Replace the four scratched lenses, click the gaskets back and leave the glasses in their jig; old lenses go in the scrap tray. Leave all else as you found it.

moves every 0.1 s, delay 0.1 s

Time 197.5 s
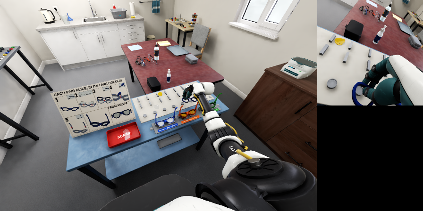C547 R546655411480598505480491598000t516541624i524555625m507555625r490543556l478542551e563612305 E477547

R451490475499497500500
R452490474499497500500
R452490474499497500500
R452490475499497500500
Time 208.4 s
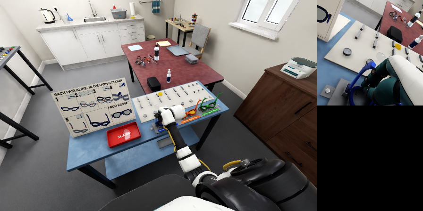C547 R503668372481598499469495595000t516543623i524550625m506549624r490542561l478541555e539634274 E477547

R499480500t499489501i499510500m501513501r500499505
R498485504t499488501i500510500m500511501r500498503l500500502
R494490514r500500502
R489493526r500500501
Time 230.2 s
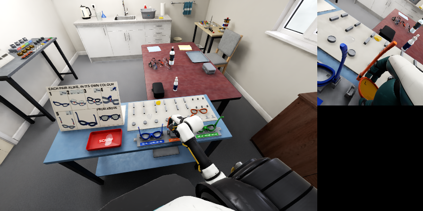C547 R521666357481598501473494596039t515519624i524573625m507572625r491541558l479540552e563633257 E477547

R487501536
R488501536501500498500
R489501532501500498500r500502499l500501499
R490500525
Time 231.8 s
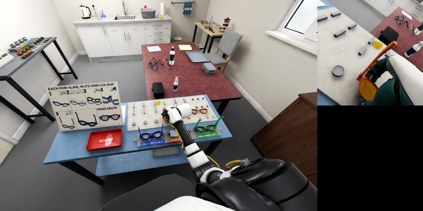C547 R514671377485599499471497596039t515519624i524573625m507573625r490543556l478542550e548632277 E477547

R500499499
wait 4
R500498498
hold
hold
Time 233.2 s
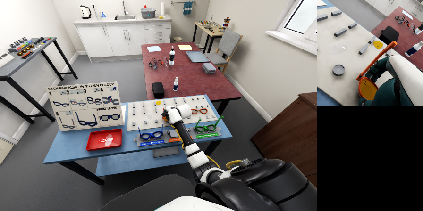C547 R514672377485599498471497596039t515519624i524573625m507573625r490543556l478542550e547632277 E477547

R499501499
R500501499
hold
hold
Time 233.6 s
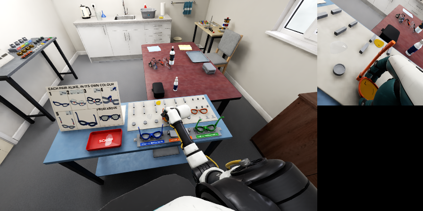C547 R514673377485599498472498596039t515519624i524573625m507572625r490543556l478542550e547632277 E477547

R499499499
Rt502517497m499491497
hold
Rt501509499i499495499m500496499
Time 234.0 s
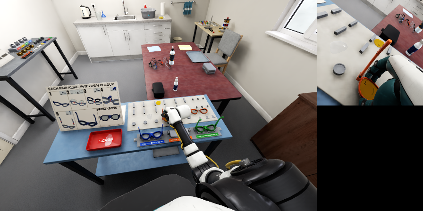C547 R514673377485599498472498596039t515519624i524573625m506572625r490543556l478542550e547632277 E477547

Rt500501500i500501500m501500500
Rt500498500i500502500m501503500
Rt500496500i500504500m500504500
Rt500495500i500506500m500507500r500499502l500499501
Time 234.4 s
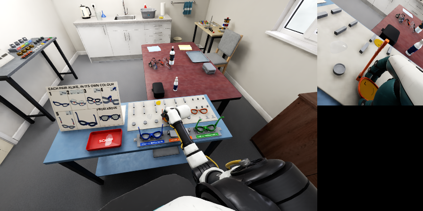C547 R514673377485599498472498596042t515517624i524574625m507574625r490543556l478542550e547632277 E477547

Rr500496503l501498505
Rt500499500m500503500r500499505l500498504
Rt500501500r500499504l501498504
Rr500501505l500499504
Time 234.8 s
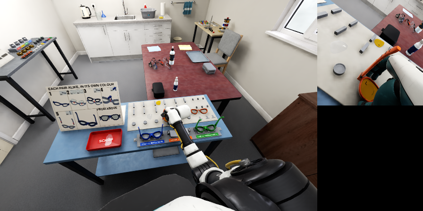C547 R514674377485599498472498596052t515512624i524580625m507580625r490540559l478540554e547632277 E477547

Rr500499505l501500504
hold
Rr500500502l500500502
Rr500500501
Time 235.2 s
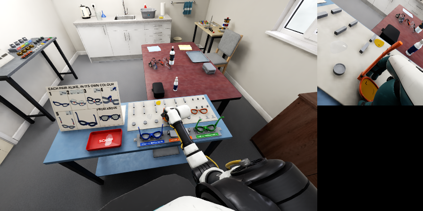C547 R514673377485599498472498596051t515514624i524580625m507580625r490540565l479539559e547632277 E477547

R500497500
R500491499
R499483499
R499479499
R500478500
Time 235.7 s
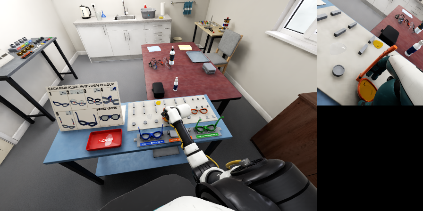C547 R514671377485599498472498596051t515514624i524580625m507580625r490540566l478539560e547632277 E477547

R500480503
R499482508
R497484519
R495483531
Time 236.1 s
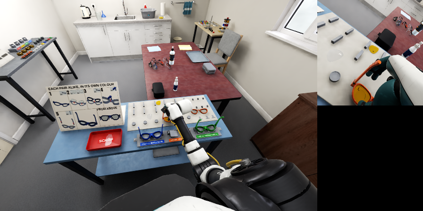C547 R515663379485599498472498596051t515514624i524580625m507580625r490540566l478539560e548631280 E477547

R494477539
R494470539
R496459529
R497451517
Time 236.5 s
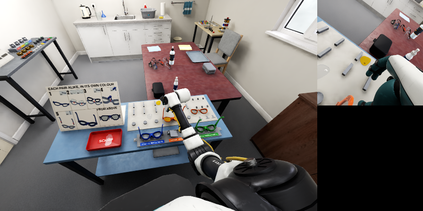C547 R513657391485599498472498596051t515514624i524580625m507580625r490540566l478539560e543625294 E477547

R498444508
R497442503
R497442501
R498444501
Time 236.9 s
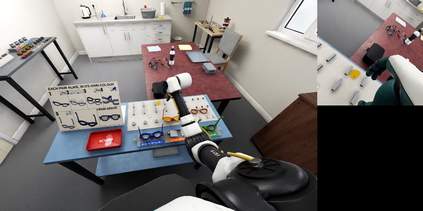C547 R512635398485599498472498596051t515514624i524580625m507580625r490540566l478539560e540619303 E477547

R498445502
R498449502
R498459500
R499471499
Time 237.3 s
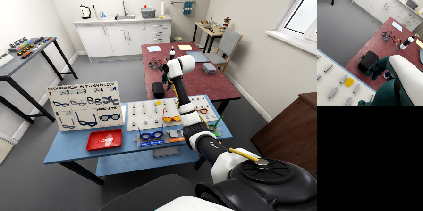C547 R511613399485599498472498596051t515514624i524580625m507580625r490540566l478539560e538611312 E477547

R499484499
hold
hold
hold
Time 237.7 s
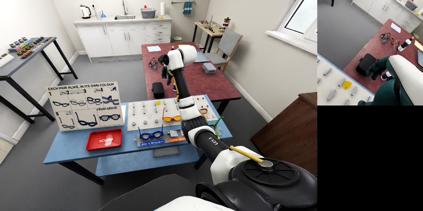C547 R511606399485599498472498596051t515514624i524580625m507580625r490540566l478539560e537607315 E477547

Rt500499500i499501500m499499500
Rt500494501i498508501m499490497
Rt500485501i495517501m498471479
Rt500479499i494522499m500466460
Rt500481498i493517497m501478461
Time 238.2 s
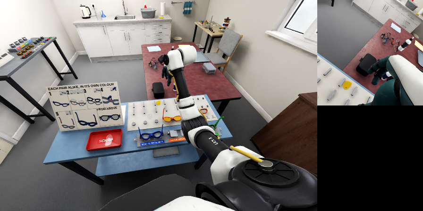C547 R511606399485599498472498596057t515503626i521593627m504558612r490540566l478539560e537607315 E477547

Rm501492474
Ri498503499m500499488
Rm500499494
Rm500500496
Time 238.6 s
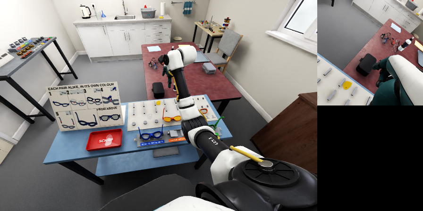C547 R511606399485599498472498596071t515488623i515606624m506544577r490540566l478539560e537607315 E477547

Rt500515501i500489502
R499496499t500516501
Rt500514498i500487501
Rt500509493i500489493
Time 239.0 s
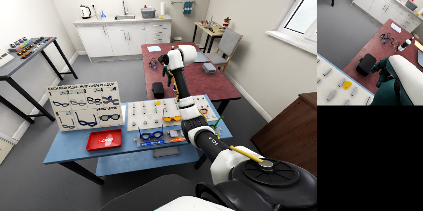C547 R511606399485599498472498596052t515502624i515595626m506544574r490540566l478539560e536607315 E477547

R500498498t501511485i500490489
Rt501509485i501489483
Rt501510489i501490488
Rt501511495i501490493
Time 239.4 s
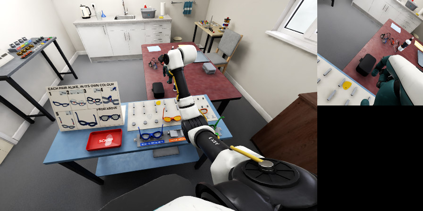C547 R511605399485599498472498596032t516515609i516579611m506544574r490540566l478539560e537607315 E477547

Rt501510498i501490498
R499498498t500503500i500495500
Ri501495500
hold
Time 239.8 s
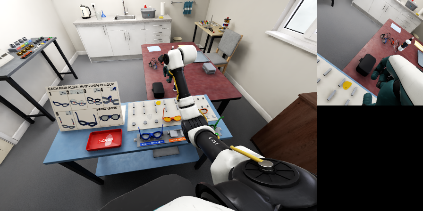C547 R511605399485599498472498596017t517524607i517569608m506544574r490540566l478539560e537607315 E477547

R499498498t500502500i500498500
Rt500500499
Rt500503499i500496499m500500499r500500499l501500499
Rt501501500i500499500m501500500r500500501l501500500
Rt501504499i501496498m500500499r500500499l500500499 B499499506
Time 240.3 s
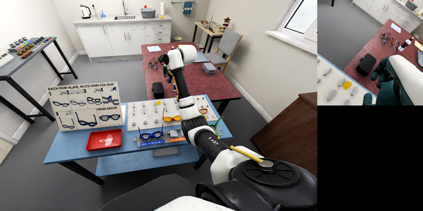C547 R511605399485599498472498596014t516525606i517566607m506544573r490540565l479539559e536607315 E477547

Rt501501500i500502500m500500501r500500501l500500501 B496498516
B493496528
B491495538
B489494549
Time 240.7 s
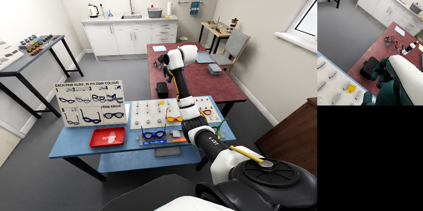C547 R511606399485599498472498596013t518527606i518566607m506544574r490540566l479539560e537607315 E477547

B487492558
B485491565
B484490571
B483489576
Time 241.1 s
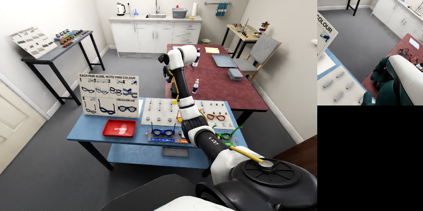C547 R511606399485599498472498596014t518527606i518567607m506544574r490540566l479539560e538607315 E477547

B483489579
B483489580
B483489579
B483489576
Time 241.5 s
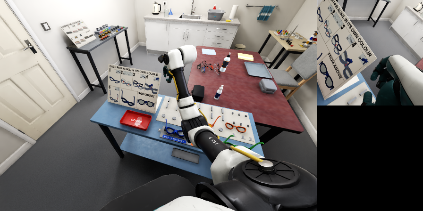C547 R511605399485599498472498596014t518527606i518567607m506544574r490540566l479539560e538607315 E477547

B484490571
B485491565
B487492558
B489493550
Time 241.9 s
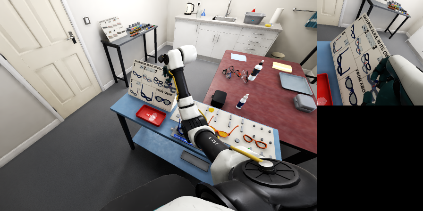C547 R511605399485599498472498596014t518527606i518567607m506544574r490540566l479539560e536607315 E477547

B491495539
B493497529
B496498517
hold
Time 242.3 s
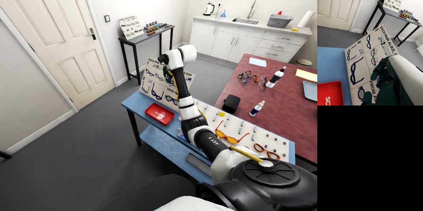C547 R511606399485599498472498596014t518527606i518567607m506544574r490540566l479539560e536607315 E477547

hold
R510503496500503498500 B500500500
R522509491499506497500
R536515486499509495500
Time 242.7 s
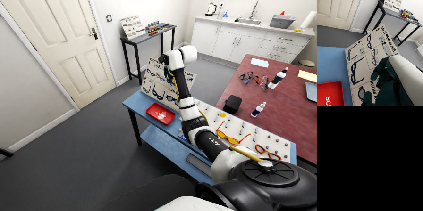C547 R513607398487599498474499597014t518527606i518567607m506544574r490540566l479539560e537607315 E477547

R545519483498511494500
R549521482498512493500
R549521483498513492500
R548521483498513492500
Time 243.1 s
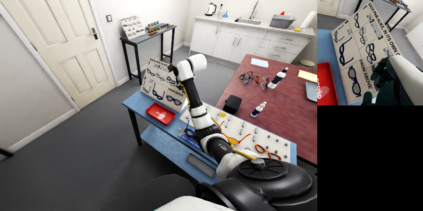C547 R532615392495600497490502599014t518527606i518567607m506544574r490540566l479539560e550613309 E477547

R548522483498513492500
R549522483498512492500
R549522483498512492500
R550521483498513493500
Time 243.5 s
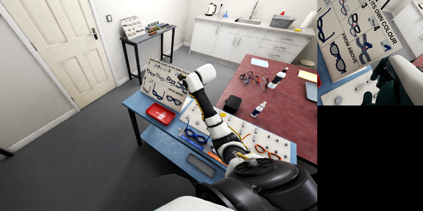C547 R550623387504600495506505600014t518527606i518567607m506544574r490540566l479539560e568615300 E477547

R550522482498513493500
R549522483498513492500
R549522483498513492500
R550522483498513492500
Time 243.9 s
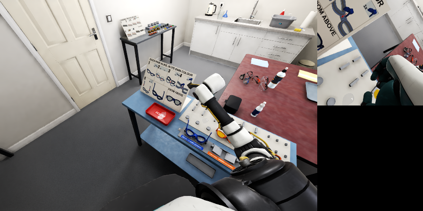C547 R570633381512599491524506597014t518527606i518567607m506544574r490540566l479539560e585611290 E477547

R550522484498513492500
R550523484498513492500
R549522484498513493500
R549522484498512493500
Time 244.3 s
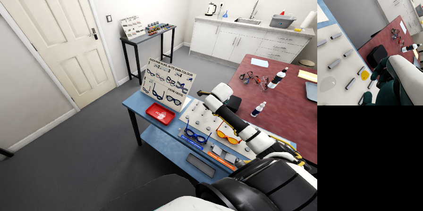C547 R593644373522596484544505590014t518527606i518567607m506544574r490540566l479539560e598603283 E477547

R549522484498512492500
R550523483498513492500
R548521483498513492500
R540520480498512493500
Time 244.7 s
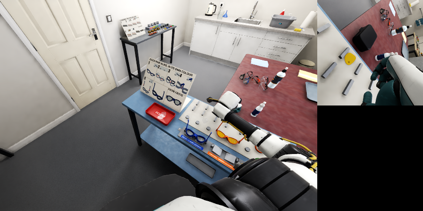C547 R614653367528593477559502580014t518527606i518567607m506544574r490540566l479539560e604598279 E477547

R529519476498509494500
R510516468499506496500
R492512461500504497500
R477509456
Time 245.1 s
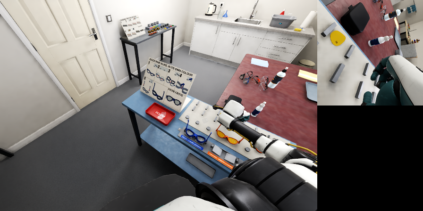C547 R623661356531591472568499573014t518527606i518567607m506544574r490540566l479539560e606597274 E477547

R471508455
R474508461
R481510472
R490515484
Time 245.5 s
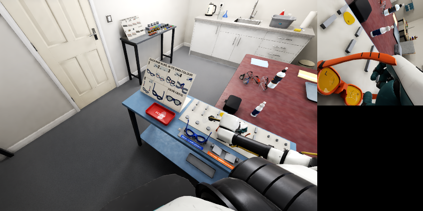C547 R614665340532591473569497572014t518527606i518567607m506544574r490540566l479539560e612591267 E477547

R496518492
R499513497
hold
hold
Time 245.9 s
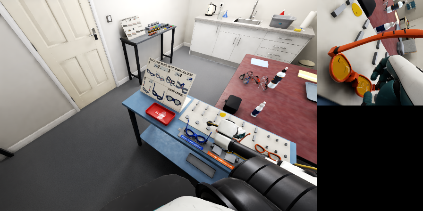C547 R613671337532591472569498572014t518527606i518567607m506544574r490540566l479539560e608599260 E477547

hold
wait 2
R499499502
hold
hold
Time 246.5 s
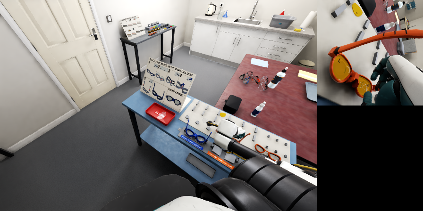C547 R613671337532591472569498572014t518527606i518567607m506544574r490540566l479539560e608600260 E477547

hold
R501503500500499500500
R503507499499498500500
R503506498
hold
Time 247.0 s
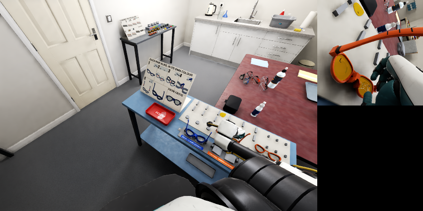C547 R614672337532590472568499573014t518527606i518567607m506544574r490540566l479539560e607601260 E477547

R499499500
hold
hold
R499499500
R499501500
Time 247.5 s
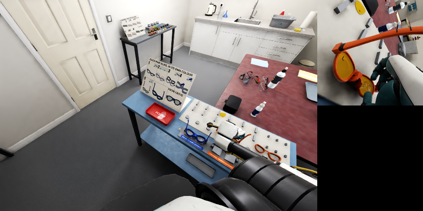C547 R614673337532590472568499573014t518527606i518567607m506544574r490540566l479539560e607601259 E477547

R499503501
R499505501
R499505500
R499505500
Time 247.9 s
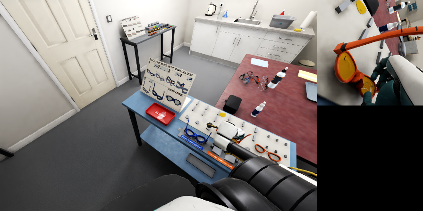C547 R614675337532590472568499573014t518527606i518567607m506544574r490540566l479539560e605603259 E477547

R499504500
R499504500
R499499501t500500501
R499498500500500500500i499500502
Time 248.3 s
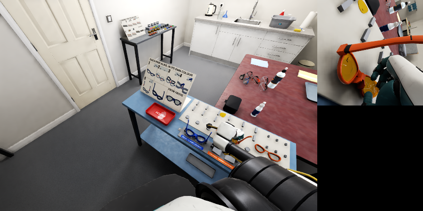C547 R615676337533590472568498574013t517527606i518567606m506544574r490540566l479539560e604605259 E477547

hold
Ri500500501
hold
hold
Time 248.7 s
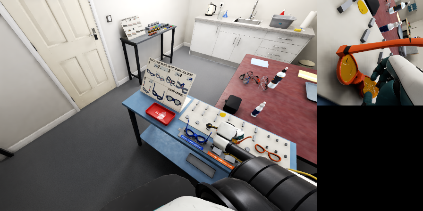C547 R614676337532590472568498574013t517527606i517567608m506544574r490540566l479539560e604605258 E477547

R500499499
R500498499
R504498496501500500500
R508499494501499499500t500493500i499506500
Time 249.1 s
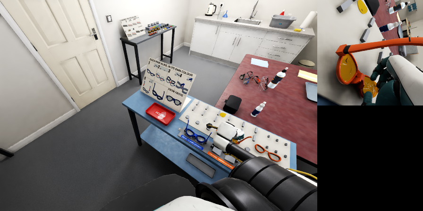C547 R615676337532590472568498574013t517527606i517567608m506544574r490540566l479539560e605604258 E477547

R506499495501499499500t499489501i498510500
R502499498t499489501i498510500
Rt499496500i499504500
Rt500501499i500499499
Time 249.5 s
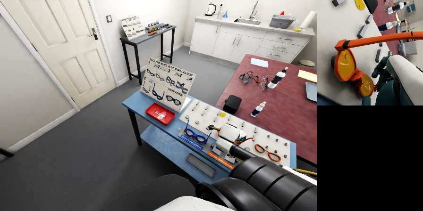C547 R617676335533591474567497574027t517517607i516576608m506544574r490540566l479539560e607601258 E477547

R498500501
hold
R499500501
hold
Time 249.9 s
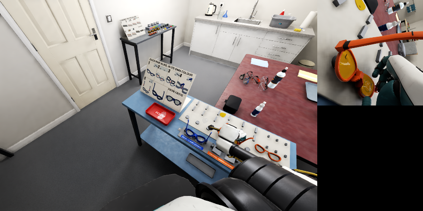C547 R617676335533591474567497574026t517518606i516575607m506544574r490540566l479539560e607601257 E477547

R499499500
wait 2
Rt500505500i500495501
hold
Ri500495500
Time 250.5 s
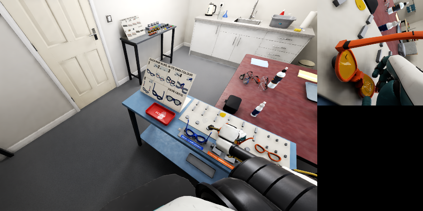C547 R617676335533591474567497574024t517519606i516574607m506544574r490540566l479539560e607602257 E477547

Ri500496500
Ri500499500
Rt500498500
Rt500501499i500497498m500500499r500500498l500500498
